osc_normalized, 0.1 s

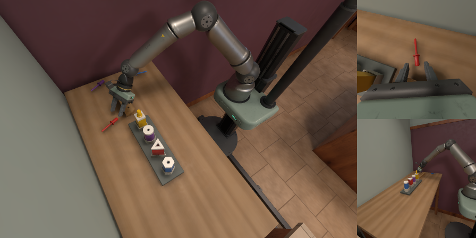R 693 -183 58, 57 24 -79, 39 -92 0, 40. Base. Camera 731 346 788, -32 -40 -86, -84 54 6

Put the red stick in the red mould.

[0.024, 0.008, -0.038, 0.000, 0.000, 0.000, 0.28, 0.000, 0.000, 0.000]
